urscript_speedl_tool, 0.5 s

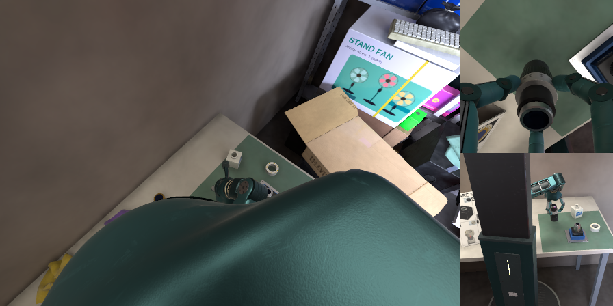R -2 783 221, 1 99 10, 92 3 -38, 44, tips 0 -31 152, 26 15 152, -26 15 152. Base. Camera 915, 0 89 46, 100 0 0

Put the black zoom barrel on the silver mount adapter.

speedl(in_tool([0.098, 0.132, -0.119, -0.02, 0.25, 0.48]), a=5)
rq_move(206)
set_thumb([0.000, 0.000, 0.000])
set_index([0.000, 0.000, 0.000])
set_middle([0.000, 0.000, 0.000])
set_base([0.000, 0.000, 0.000])
